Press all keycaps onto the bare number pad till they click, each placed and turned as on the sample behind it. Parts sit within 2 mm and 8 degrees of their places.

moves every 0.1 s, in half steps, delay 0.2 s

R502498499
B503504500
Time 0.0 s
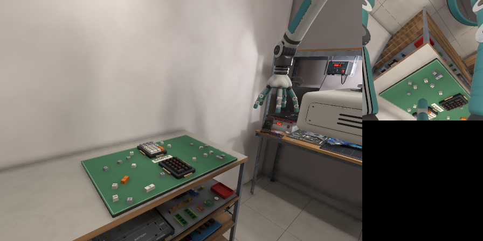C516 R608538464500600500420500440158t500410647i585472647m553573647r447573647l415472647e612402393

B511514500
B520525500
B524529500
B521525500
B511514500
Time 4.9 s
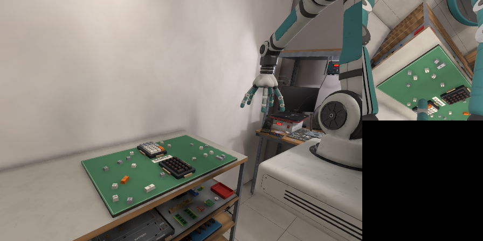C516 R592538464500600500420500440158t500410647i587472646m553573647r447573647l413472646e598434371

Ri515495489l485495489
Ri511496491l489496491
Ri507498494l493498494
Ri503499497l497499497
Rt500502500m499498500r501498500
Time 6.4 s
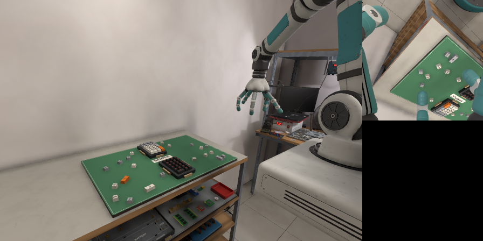C516 R584544466500600500408500460120t500429647i613463629m539554647r461554647l387463629e596435376

R460530509500532500500t500508500m493491500r507491500
R460530509501532502500t500508500m493491500r507491500
R461528508501532502500t500508500m493490499r507490499
R461528508500532500500t500508500m493490495r507490495
R461530508500530500500t500509500m493490491r507490491
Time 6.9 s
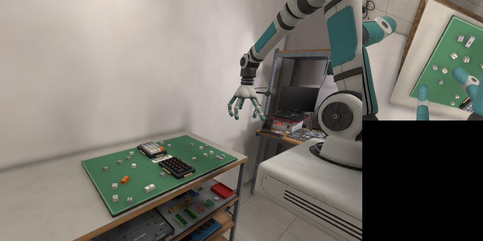C516 R572552469500600500400500490091t500440647i613463629m529541647r471541647l387463629e592438383

R463530507501530502500t500510500m494491489r506491489
R463530507501530502500t500511498m494492490r506492490
R466528507501530502500t500512494m494492494r506492494
R466528507500528500500t500512490m494491497r506491497
R466530507500528500500t500511488m494492499r506492499
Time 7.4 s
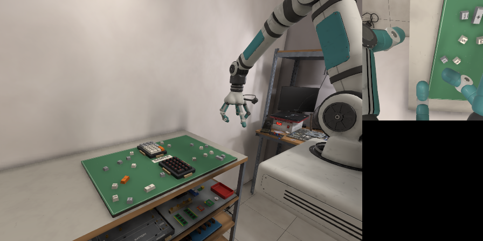C516 R562561472500600500402500519058t500455646i613463629m519526635r481526635l387463629e588441390

R464530508501528502500t500510491m497495499r503495499
R466530507501528502500t500510495m497495500r503495500
R467530506500526500500t500508499m498497500r502497500
R469528505500526500500t500507500
R470528506501526502500t500505500
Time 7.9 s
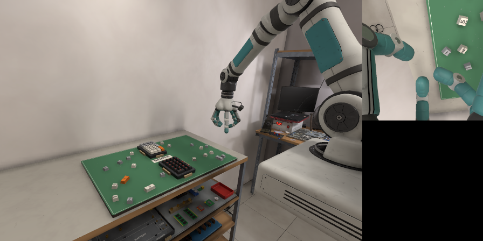C516 R552569474500600500411500545031t500472633i613463629m513517633r487517633l387463629e582446397

R470528506501524502500t500506500
R472530505500522500500t500502499i499501502m498498499r502498499l501501502
R475530506500522500500i500500501m499500500r501500500l500500501
R475530506501522502500t500501500
R476528505501520502500
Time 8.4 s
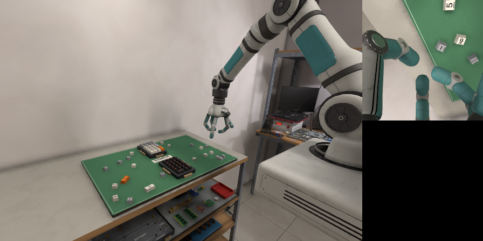C516 R543578476500600499423501564023t500480633i613463629m511515633r489515633l387463629e577451403

R478526503500518500500t500502500
R482526503500516500500
R485522503501512502500
R491518501501508502500
R496512501500506500500
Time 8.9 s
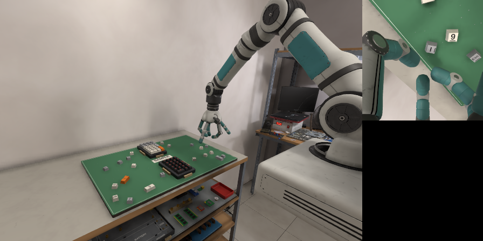C516 R537586477500600500436500577022t500481633i612463629m511515633r489515633l388464629e572457407

R497510500500504500500
R497506500
R500502500
hold
hold
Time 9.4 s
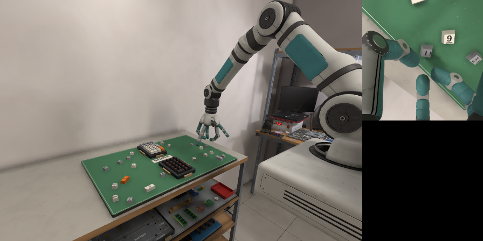C516 R535589478500600500439500579022t500481633i612463629m511515633r489515633l388463629e570459409

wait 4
R503496498
hold
hold
hold
R499516498
R496532498
R493538497
